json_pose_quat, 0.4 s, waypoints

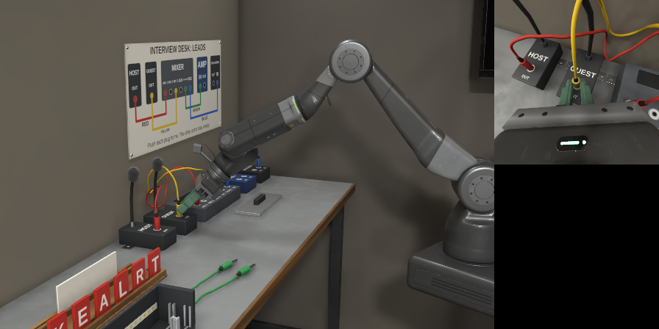R 675 439 865, 45 55 -70, 78 -63 0, 13. Base. Camera -569 1371 1342, 71 -67 -22, -68 -73 0
{"arm": {"position": [0.675, 0.439, 0.865], "rotation": [0.165, -0.833, -0.397, -0.349], "gripper": 0.013}, "base": [0.000, 0.000, 0.000]}

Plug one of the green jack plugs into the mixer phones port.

{"arm": {"position": [0.671, 0.435, 0.869], "rotation": [0.165, -0.833, -0.398, -0.348], "gripper": 0.027}}
